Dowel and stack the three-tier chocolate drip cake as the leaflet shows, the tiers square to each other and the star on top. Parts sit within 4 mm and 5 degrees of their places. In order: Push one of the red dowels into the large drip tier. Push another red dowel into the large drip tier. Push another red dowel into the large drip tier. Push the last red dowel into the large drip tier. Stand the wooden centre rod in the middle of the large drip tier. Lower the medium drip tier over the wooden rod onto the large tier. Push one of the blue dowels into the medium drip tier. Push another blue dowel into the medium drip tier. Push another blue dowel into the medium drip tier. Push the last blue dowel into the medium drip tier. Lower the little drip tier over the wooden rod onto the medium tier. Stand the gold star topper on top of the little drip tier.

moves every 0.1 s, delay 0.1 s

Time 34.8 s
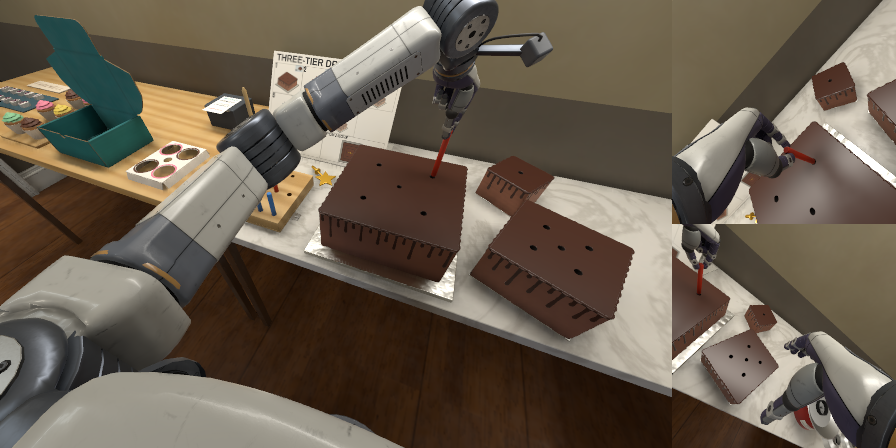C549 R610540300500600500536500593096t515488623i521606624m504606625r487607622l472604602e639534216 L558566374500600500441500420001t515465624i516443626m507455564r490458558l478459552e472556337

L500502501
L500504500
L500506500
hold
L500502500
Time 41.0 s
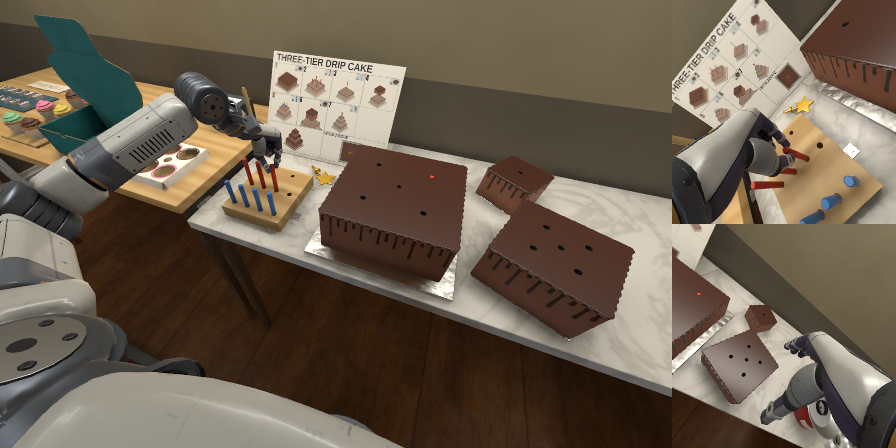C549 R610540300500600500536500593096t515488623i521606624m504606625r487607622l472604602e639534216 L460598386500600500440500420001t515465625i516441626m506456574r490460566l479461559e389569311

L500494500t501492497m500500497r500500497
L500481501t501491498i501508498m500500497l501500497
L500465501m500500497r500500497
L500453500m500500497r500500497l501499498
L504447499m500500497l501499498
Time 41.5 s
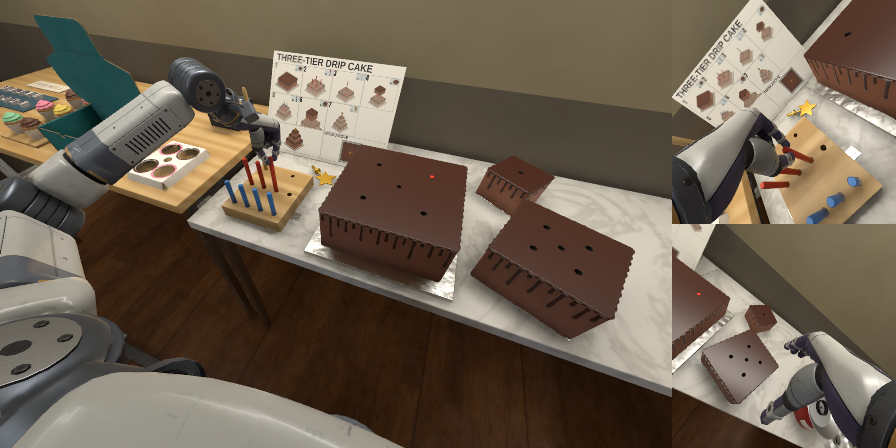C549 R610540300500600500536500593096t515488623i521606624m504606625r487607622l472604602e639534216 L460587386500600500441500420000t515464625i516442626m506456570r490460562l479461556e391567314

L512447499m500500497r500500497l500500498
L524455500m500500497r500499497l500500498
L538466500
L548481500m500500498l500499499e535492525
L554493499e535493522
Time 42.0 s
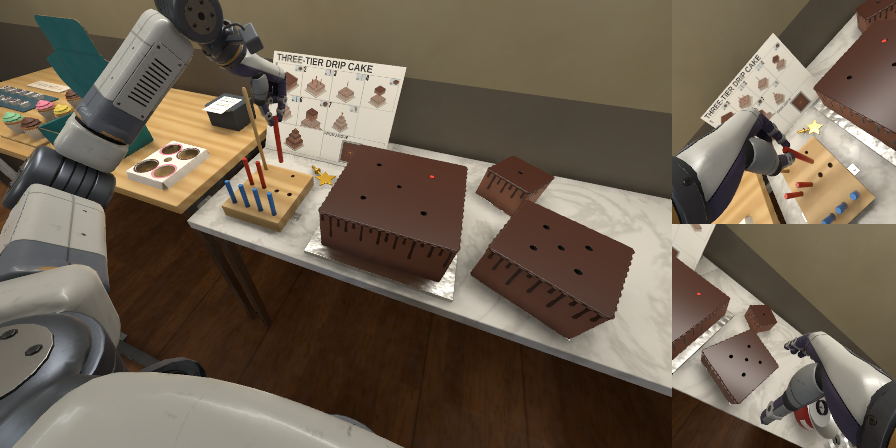C549 R610540300500600500536500593096t515488623i521606624m504606625r487607622l472604602e639534216 L473564386500600500440500420000t515464625i516442626m506456566r490459558l479460553e406562327

L555501499r500499499l500499499e537497520
L555503499
L555504499
L555504499
L555503499
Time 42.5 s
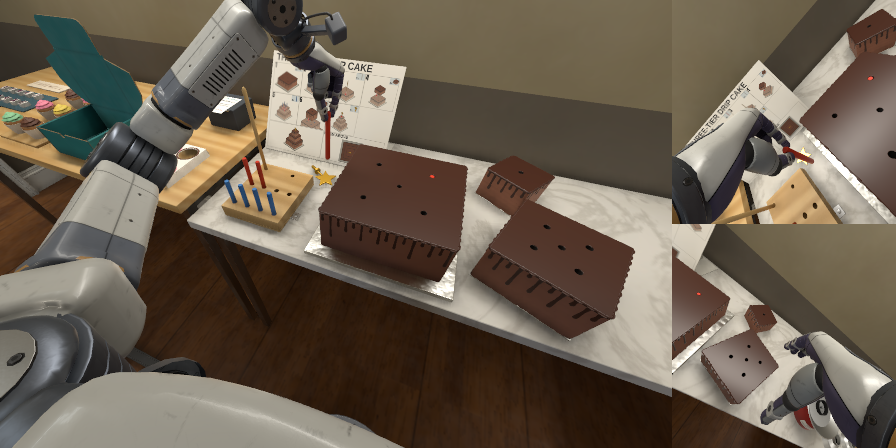C549 R610540300500600500536500593096t515488623i521606624m504606625r487607622l472604602e639534216 L502564386500600499440499420000t515464625i516442626m506456565r490458557l478459552e428560337

L554503498
L547504498
L536502499
L522501500
L508501500
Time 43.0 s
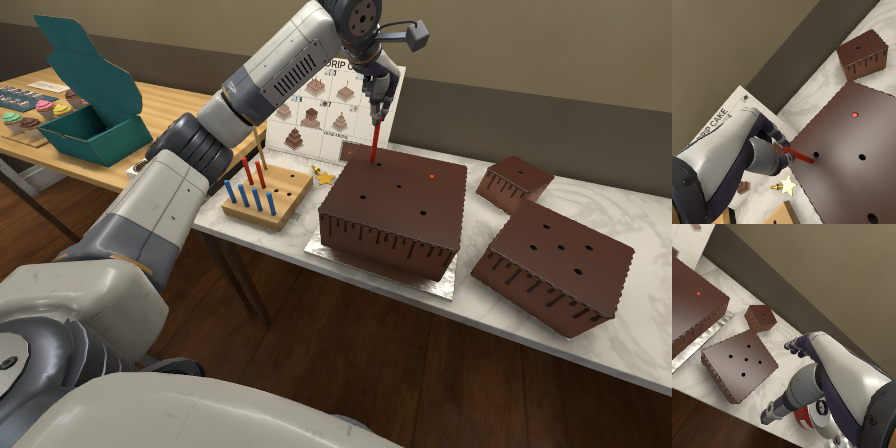C549 R610540300500600500536500593096t515488623i521606624m504606625r487607622l472604602e638534216 L527566385500600499440499420000t515464625i516442626m506456565r490458557l478459552e446558340

hold
L500500500
hold
hold
L501500499
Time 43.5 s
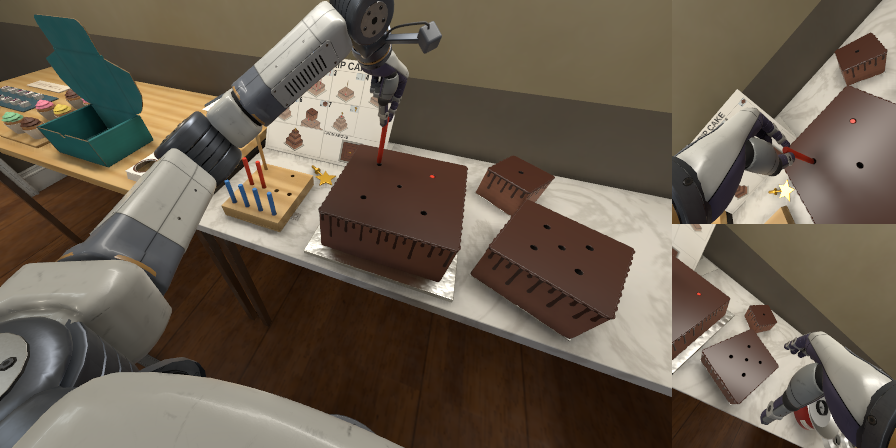C549 R610540300500600500536500593096t515488623i521606624m504606625r487607622l472604602e639534216 L528566385500600500440500420000t515464625i516442626m506456565r490458557l478459552e447559340

L501501499
hold
L500503500
L500505500
L500506500
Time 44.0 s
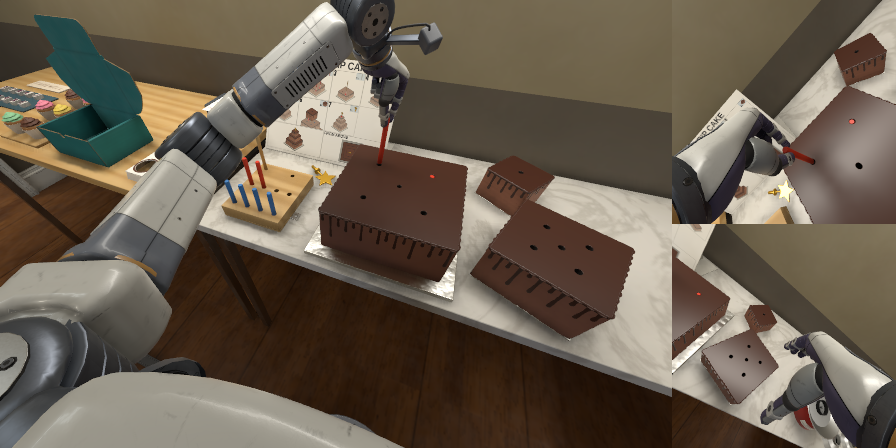C549 R610540300500600500536500593096t515488623i521606624m504606625r487607622l472604602e639534216 L528567385500600500440500420000t515464625i516442626m506456565r490458557l478459552e446559340

hold
hold
hold
L498507500501500498500
L496517499501500497500
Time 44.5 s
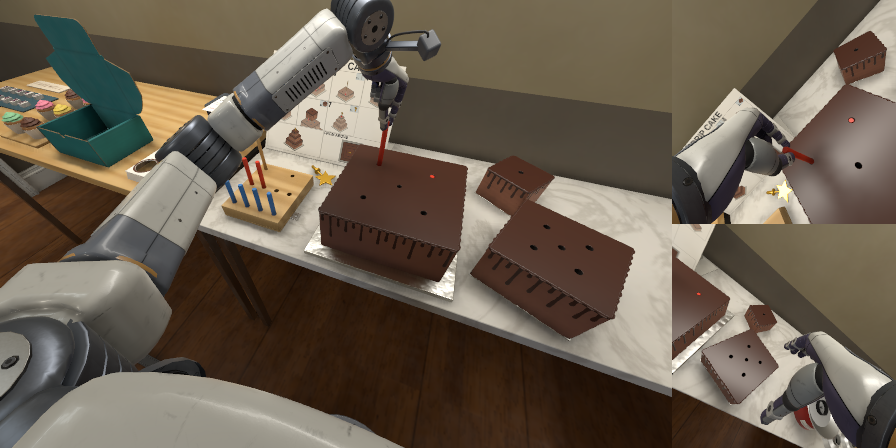C549 R610540300500600500536500593096t515488623i521606624m504606625r487607622l472604602e639534216 L528568385500600500440500420000t515464625i516442626m506456565r490458557l478459552e445561339

L496529499
L499536500500500499500e488518496
L501538500
L500535500
L500526500
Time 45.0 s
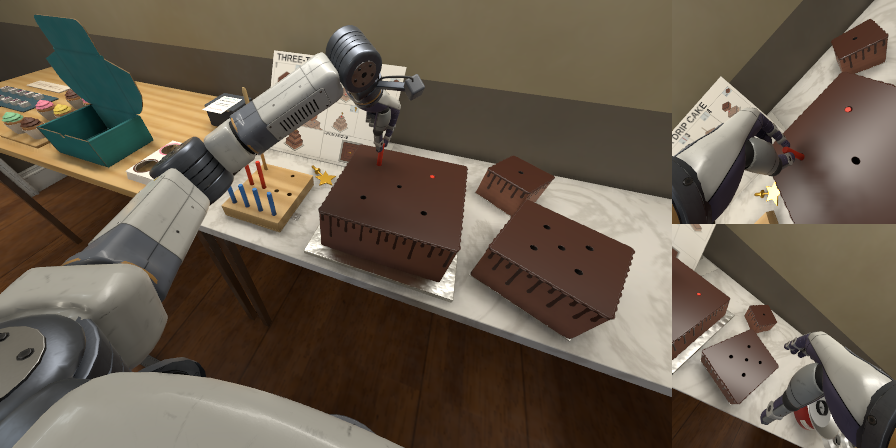C549 R610540300500600500536500593096t515488623i521606624m504606625r487607622l472604602e639534216 L528585385503600501440502420000t515464625i516442626m506456565r490458557l478459552e440571337

L500516500
L500507500
hold
hold
hold
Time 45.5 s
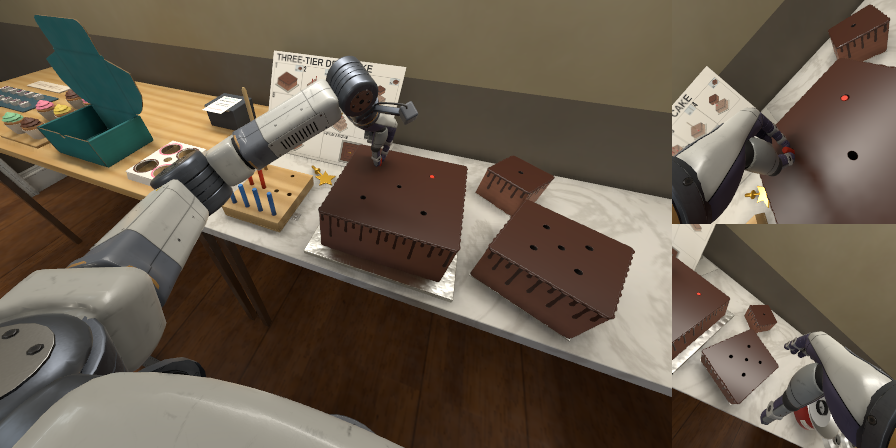C549 R610540300500600500536500593096t515488623i521606624m504606625r487607622l472604602e639534216 L527591385503600501440502420000t515464625i516442626m506456565r490458557l478459552e439573337

Lt500496499i501504499
Lt499500500i500501500
Lt500502500i500498500
Lt500504500i499496500
Lt500508499i499492499m500500502r500500502l500500502
Lr500502503
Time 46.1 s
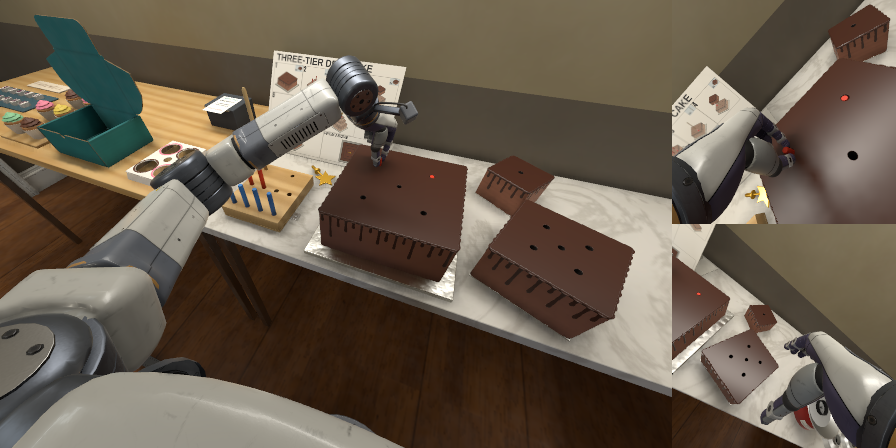C549 R610540300500600500536500593096t515488623i521606624m504606625r487607622l472604602e639534216 L527591385503600501440502420005t515468625i516439626m506456565r490458557l478459552e439573337

Lt500504500i499496500m500502505r500501506l501502505
hold
L498494500i500501500m500501504r500500504l500500503
L493484500t500499500l500500502
L481481501m500500502r500500502l500500502
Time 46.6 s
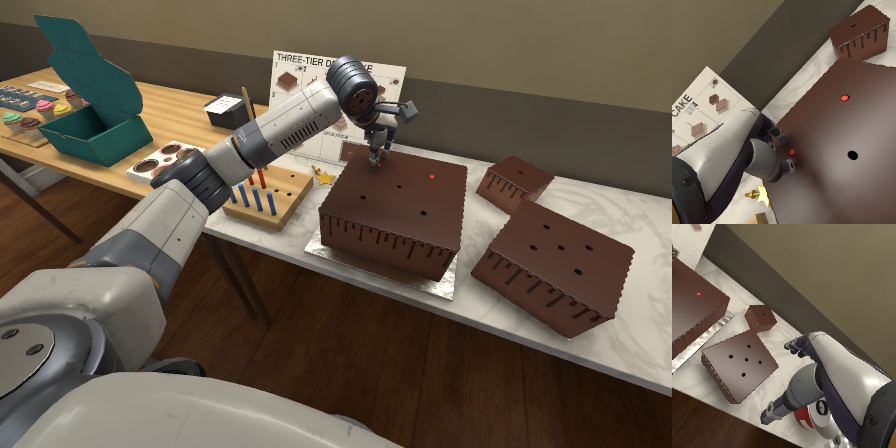C549 R610540300500600500536500593096t515488623i521606624m504606625r487607622l472604602e639534216 L527589385503600501440502420013t515473625i515433626m506458571r490460564l478460558e438572337

L464488503m500500502
L451496504500500501500m500499502
L446499504
L446500504
L447500504m500499501e459496484
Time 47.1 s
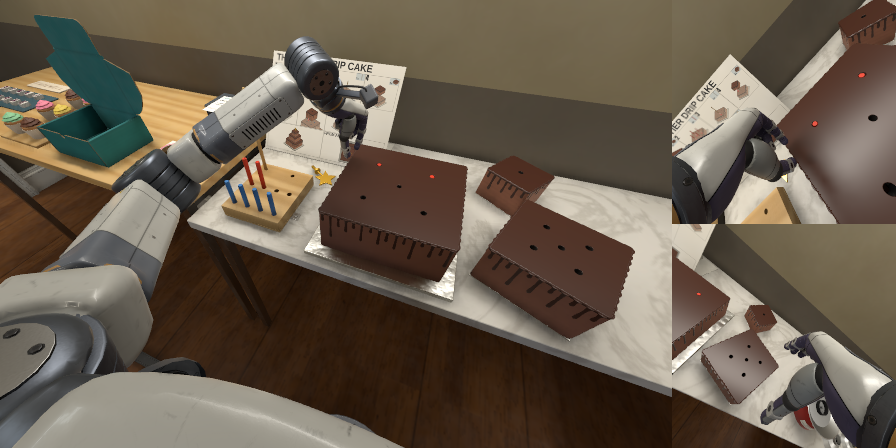C549 R610540300500600500536500593096t515488623i521606624m504606625r487607622l472604602e639534216 L505585386502600501440502420012t515472625i515434626m507457573r490460566l478461559e419572332

L448500504499500501500e460494482
L447500504
L447501503
L448500504500500501500
L447500504
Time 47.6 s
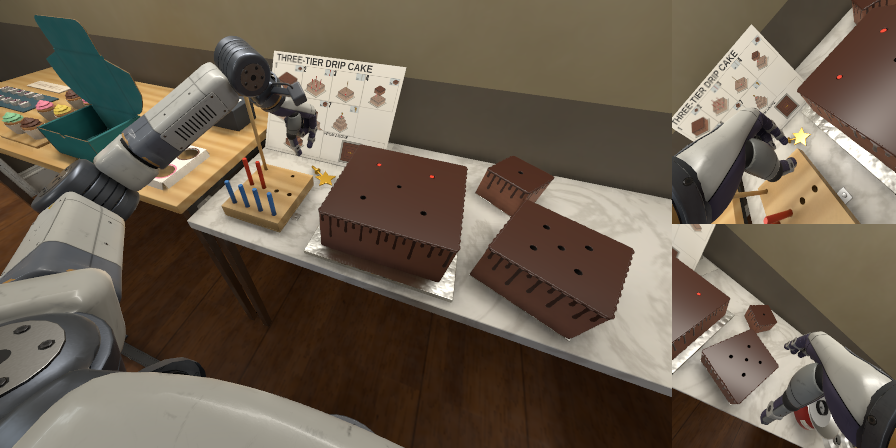C549 R610540300500600500536500593096t515488623i521606624m504606625r487607622l472604602e639534216 L476585388501600500440501420012t515472625i515434626m507456574r490460566l478461559e399569321

L447500504
L453507503
L463521503500500501500
L477529502
L490529501
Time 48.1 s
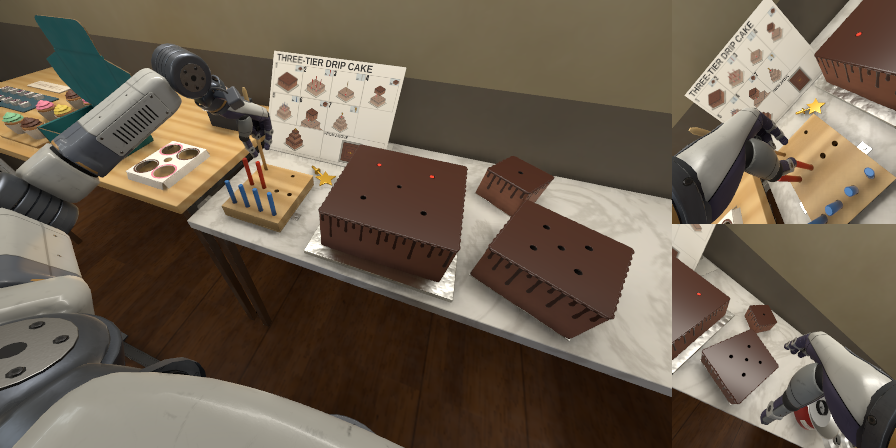C549 R610540300500600500536500593096t515488623i521606624m504606625r487607622l472604602e639534216 L452591390500600500440500420012t515472625i515434626m507456574r490460566l478461559e387567309

L499520500
L501509500
hold
L500500500
hold
Lt500494500i500506500
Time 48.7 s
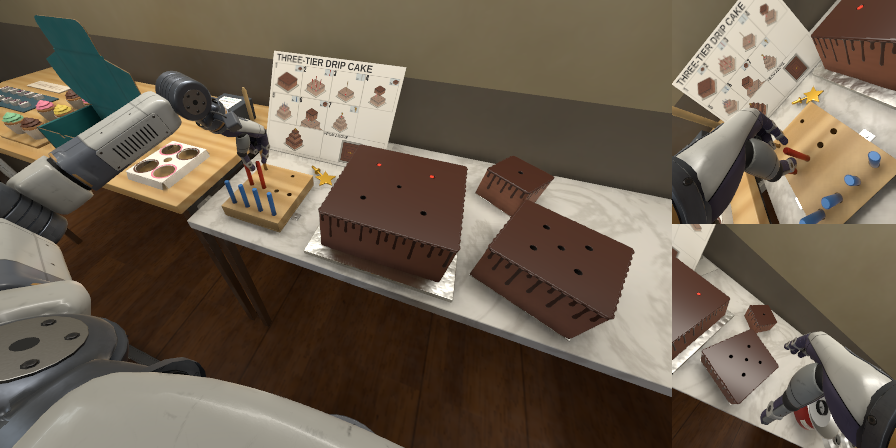C549 R610540300500600500536500593096t515488623i521606624m504606625r487607622l472604602e639534216 L450598390500600500440500420012t515472625i515434626m507456574r490460566l478461559e386568308

hold
Lt500494500i501506500
Lt500495500i501506500
Lt500495500i501506500
Lt500498499i500503499
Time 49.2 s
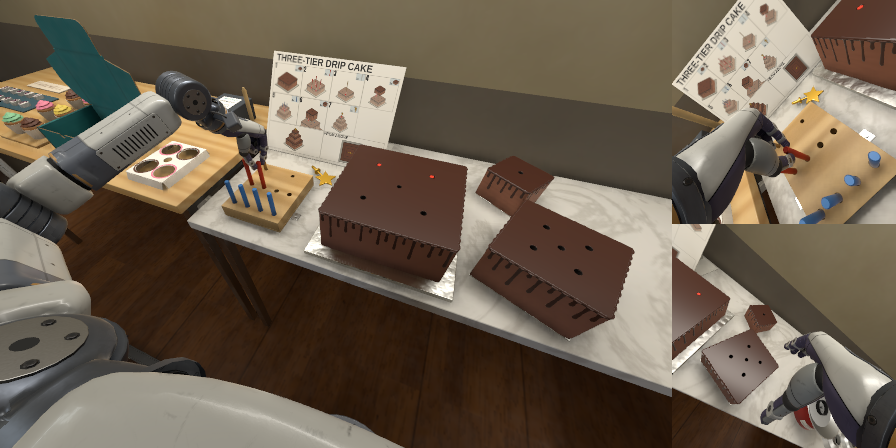C549 R610540300500600500536500593096t515488623i521606624m504606625r487607622l472604602e639534216 L450598390500600500440500420002t515465625i516441626m507456574r490460566l478461559e386568308

Lt501493497i501506497m500500498r500500499l501500499
Lt501492497i501507497m500500497r500500497l501500497
L500494500t501491498i501508498m500500497
L500482500i501508498m500500497r500500497l500500497
L500468500m500500497r500500497
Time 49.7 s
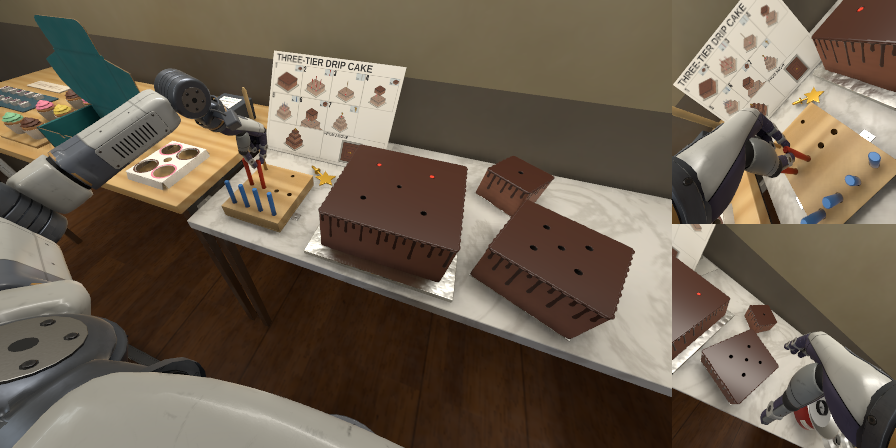C549 R610540300500600500536500593096t515488623i521606624m504606625r487607622l472604602e639534216 L450594390500600500440500420000t515464625i516442626m507456571r490460563l479461556e386567309

L500457500m500500497l500500498
L503451499m500500497r500500497l500499498e510490513
L508450496499500500500e513488516
L516455492m500500497r500499498l500499498e515489517
L528463487
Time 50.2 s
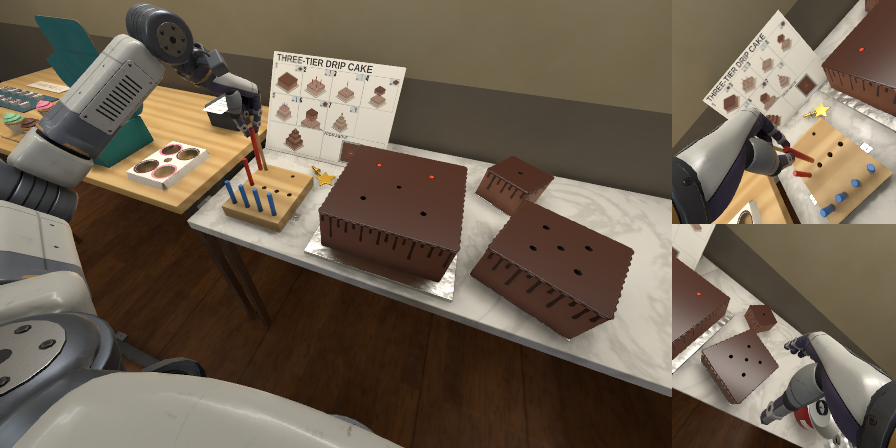C549 R610540300500600500536500593096t515488623i521606624m504606625r487607622l472604602e639534216 L454570388500600500441500420001t515464625i516442626m507456567r490460559l479459553e392562316

L537474482
L543487479m500500499r499499499
L546496477
L547501477
L547502477
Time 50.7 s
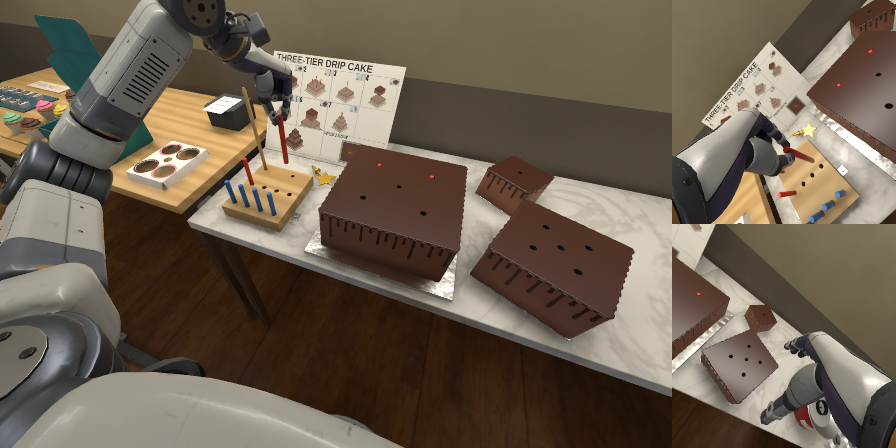C549 R610540300500600500536500593096t515488623i521606624m504606625r487607622l472604602e639534216 L477563377500600500441500420001t515464625i516442626m507456565r490458558l478459552e403561325

L547502477
L547502477e528498516
L547503477
L547502477
L547502477
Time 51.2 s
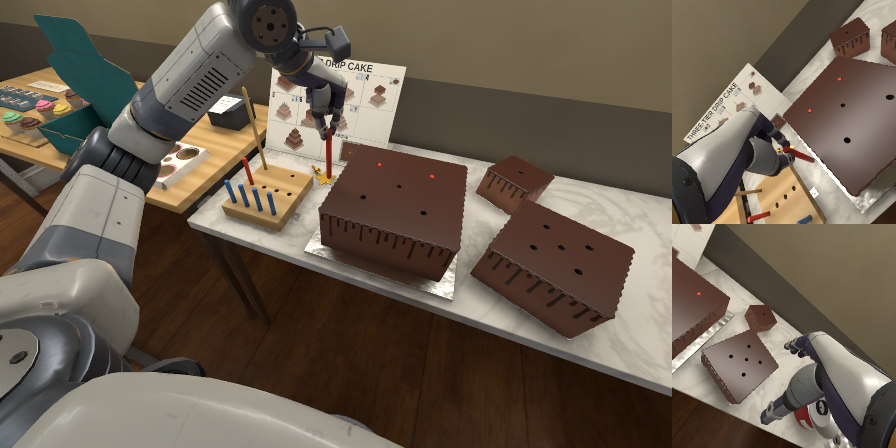C549 R610540300500600500536500593096t515488623i521606624m504606625r487607622l472604602e639534216 L502564365500600500441500420001t515464625i516442626m507456565r490458558l478459552e419561334

L547502477
L546502477
L546502477
L547503477
L546503477
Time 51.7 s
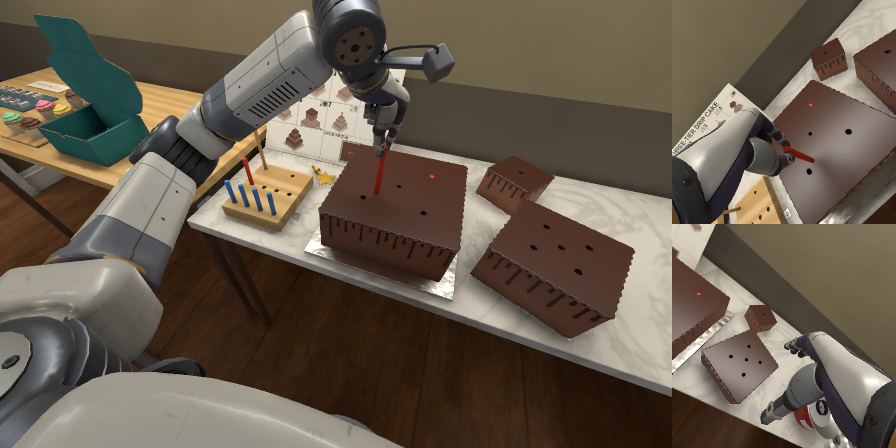C549 R610540300500600500536500593096t515488623i521606624m504606625r487607622l472604602e639534216 L528565352500600500441500420001t515464625i516442626m507456565r490458558l478459552e442559339

L544502478
L538501481e535492500
L530501485
L518501491
L507501496
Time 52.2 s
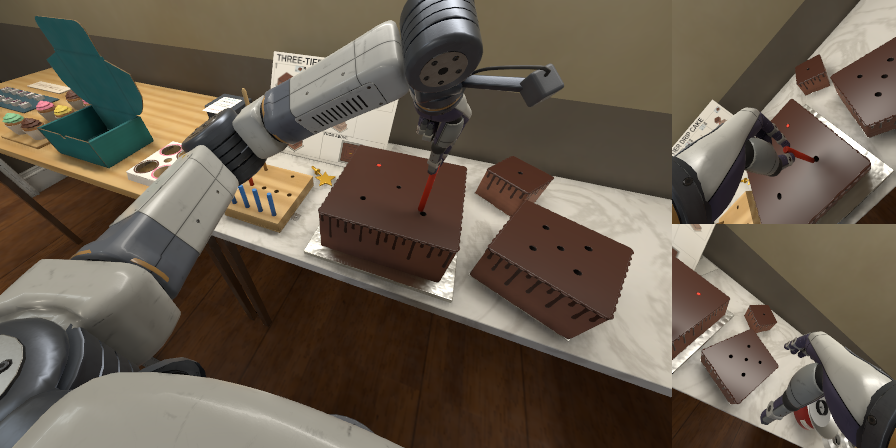C549 R610541300500600500536500593096t515488623i521606624m504606625r487607622l472604602e638534216 L546566343500600500441500420001t515464625i516442626m507456565r490458558l478459552e459557340

hold
hold
hold
hold
L500501501
L499505501
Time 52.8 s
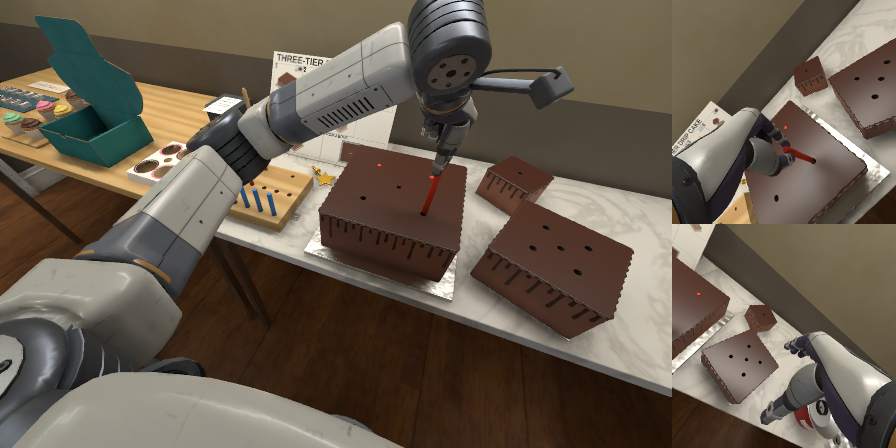C549 R610541300500600500536500593096t515488623i521606624m504606625r487607622l472604602e639534216 L546566343500600500441500420001t515464625i516442626m507456565r490458558l478459552e459557339

L499507500
L500505500
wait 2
L500500500
L500501500
L499508499501500500500
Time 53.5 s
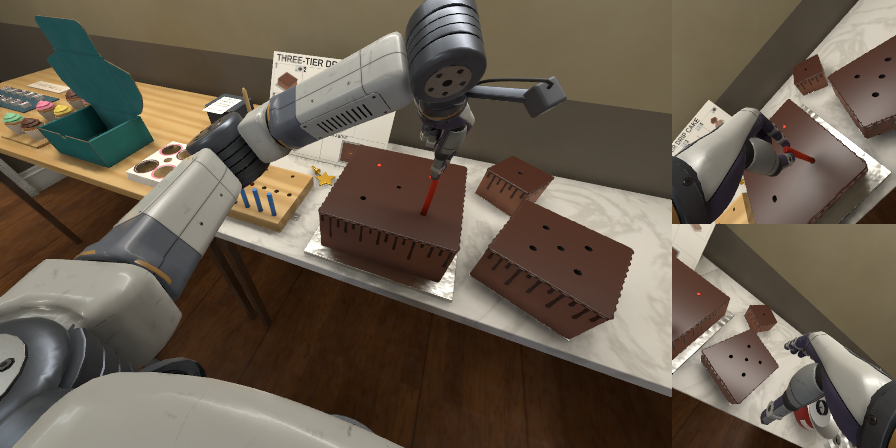C549 R610541300500600500536500593096t515488623i521606624m504606625r487607622l472604602e639534216 L546568343500600500441500420001t515464625i516442626m507456565r490458558l478459552e459558339

L499517498502500499500
L499528499
L500536500
L500539500
L500535500
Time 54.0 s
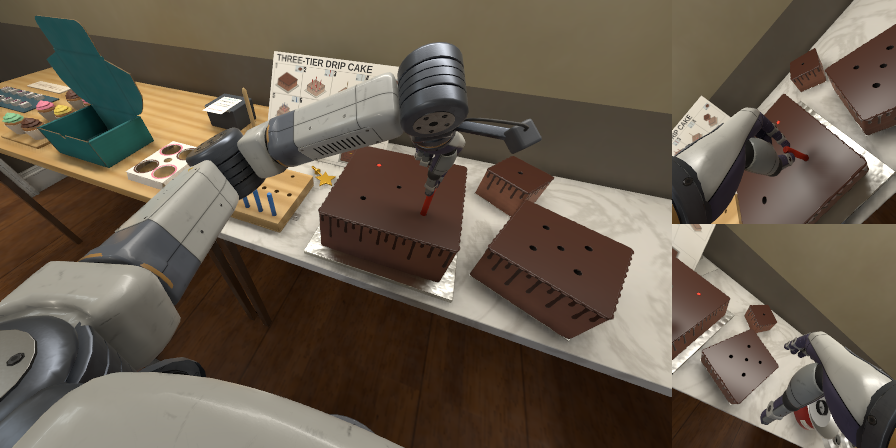C549 R610541300500600500536500593096t515488623i521606624m504606625r487607622l472604602e639534216 L546582343501600501441502420001t515464625i516442626m507456565r490458558l478459552e455568338

L500525500
L500515500
L500507500
hold
hold
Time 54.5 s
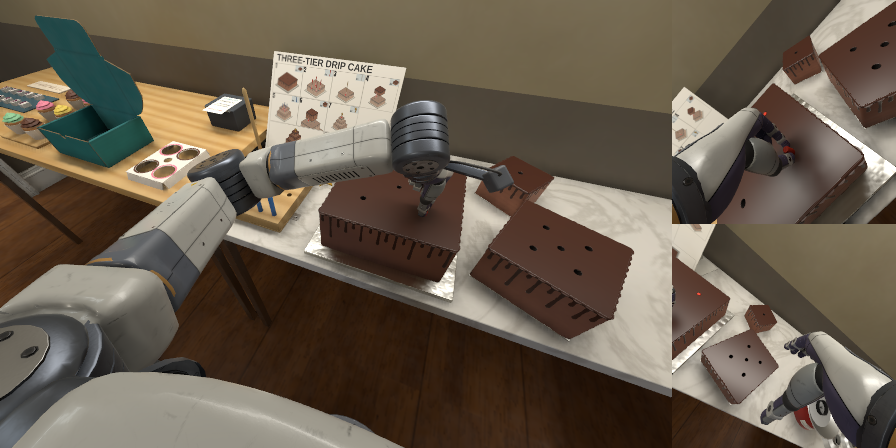C549 R610541300500600500536500593096t515488623i521606624m504606625r487607622l472604602e639534216 L546592343501600501441502420001t515464625i516442626m507456565r490458558l478459552e454573338

Lt500494498i501506498
Lt500498499i500502499
Lt500501500i500499500
Lt500503500i499497500
Lt500505500i499495500
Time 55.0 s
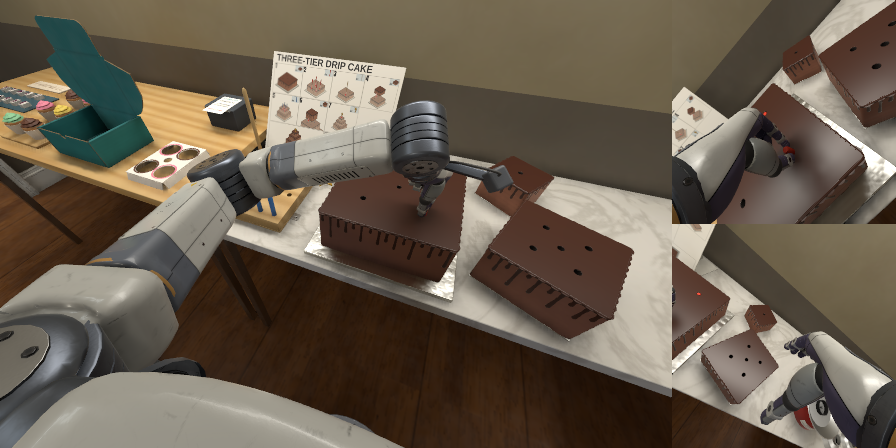C549 R610541300500600500536500593096t515488623i521606624m504606625r487607622l472604602e639534216 L546592343501600501441502420003t515466625i516441626m507456565r490458558l478459552e454573338

Lt500508500i499492500m500501503r500500503l500501503
Lt500505500i499495500m500502504r500500504l500501504
Li500498500m499500507r500501503l500501502
Lm499500505r500500502l500500502
Lm500499504r500500502
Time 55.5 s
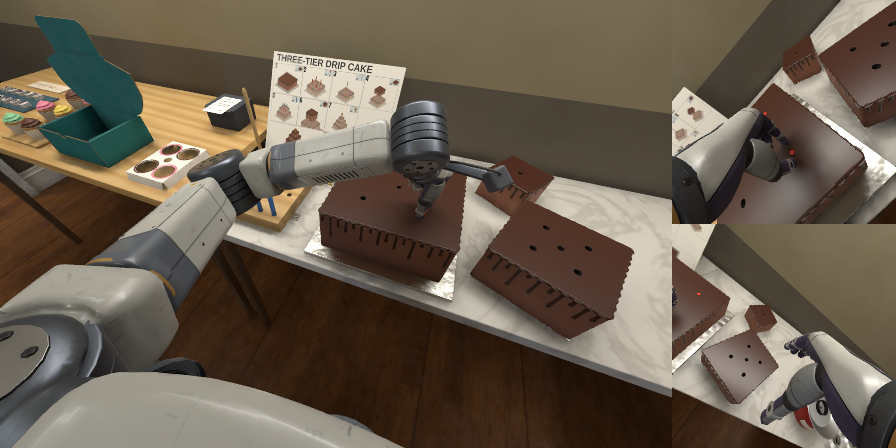C549 R610541300500600500536500593096t515488623i521606624m504606625r487607622l472604602e639534216 L546592343501600501441502420012t515473625i515434626m506457570r490459561l478460555e454573338

L499498500r500500502l501500502
L496489502t500499500m500500502r500500502
L489481505r500500502l501500502
L474484513r500500502e476491502
L459492520e457494500
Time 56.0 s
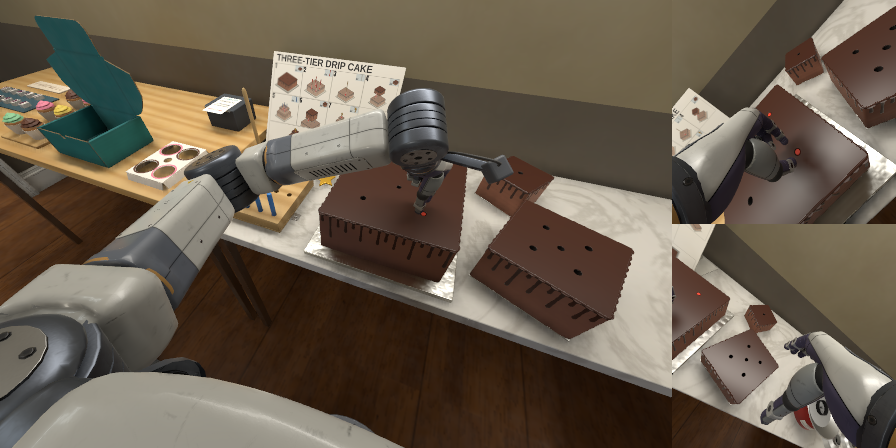C549 R610541300500600500536500593096t515488623i521606624m504606625r487607622l472604602e638534216 L542586344501600501440502420012t515472625i515434626m506457574r490459564l479460558e449570338

L451498524r500501501l500501501
L450499524
L451500524
L451500524499500501500
L451501524
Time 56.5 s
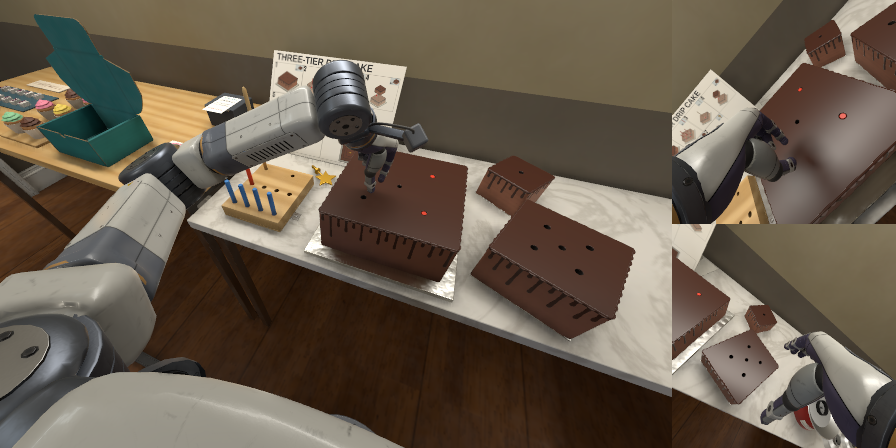C549 R610540300500600500536500593096t515488623i521606624m504606625r487607622l472604602e639534216 L516585357501600501440502420012t515472625i515434626m506457574r490460566l478461560e422569333

L451500524
L450500524
L450500525e460492478
L451500524
L451500524
